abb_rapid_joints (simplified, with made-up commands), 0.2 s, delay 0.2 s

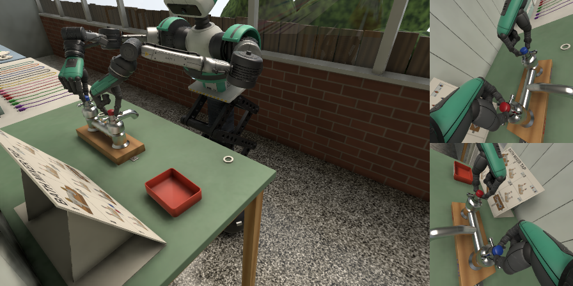R joints 105 40 -78 86 90 -66 2, 615 -89 1012, 3 2 -100, 71 71 3, 8, tips 14 30 124, 15 61 126, 7 45 63, -10 43 56, -22 42 51. L joints 105 41 -78 87 91 -65 2, 616 92 1012, 3 -3 -100, -71 70 -4, 8, tips 14 -31 124, 16 -62 125, 6 -45 63, -10 -43 56, -22 -42 51. Torso joints 185. Base. Camera 940 841 1380, -61 -56 -56, -66 75 -4
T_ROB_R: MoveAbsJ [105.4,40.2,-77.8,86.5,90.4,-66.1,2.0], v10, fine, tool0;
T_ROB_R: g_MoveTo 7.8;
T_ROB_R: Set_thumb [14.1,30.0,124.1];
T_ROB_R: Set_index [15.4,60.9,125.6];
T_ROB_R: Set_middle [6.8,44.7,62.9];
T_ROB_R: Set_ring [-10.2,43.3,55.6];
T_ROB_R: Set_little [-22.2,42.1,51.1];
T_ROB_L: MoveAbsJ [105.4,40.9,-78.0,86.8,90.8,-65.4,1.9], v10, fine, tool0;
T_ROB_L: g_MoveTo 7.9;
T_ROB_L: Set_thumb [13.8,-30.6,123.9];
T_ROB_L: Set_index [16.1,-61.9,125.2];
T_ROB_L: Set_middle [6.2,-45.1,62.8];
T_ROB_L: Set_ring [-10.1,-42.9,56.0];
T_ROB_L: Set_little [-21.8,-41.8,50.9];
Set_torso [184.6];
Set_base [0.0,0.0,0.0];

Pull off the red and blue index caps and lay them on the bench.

T_ROB_R: MoveAbsJ [105.3,40.1,-77.8,86.5,90.4,-66.1,2.0], v10, fine, tool0;
T_ROB_R: g_MoveTo 18.6;
T_ROB_R: Set_thumb [14.8,22.1,124.2];
T_ROB_R: Set_index [15.7,70.3,125.2];
T_ROB_R: Set_middle [6.8,44.7,65.9];
T_ROB_R: Set_ring [-10.2,41.8,58.6];
T_ROB_R: Set_little [-21.7,40.6,53.1];
T_ROB_L: MoveAbsJ [105.4,40.8,-78.0,86.8,90.7,-65.4,1.9], v10, fine, tool0;
T_ROB_L: g_MoveTo 19.0;
T_ROB_L: Set_thumb [14.5,-22.1,124.1];
T_ROB_L: Set_index [15.3,-70.5,125.2];
T_ROB_L: Set_middle [6.1,-44.1,65.8];
T_ROB_L: Set_ring [-10.1,-40.9,58.5];
T_ROB_L: Set_little [-21.8,-40.3,53.4];
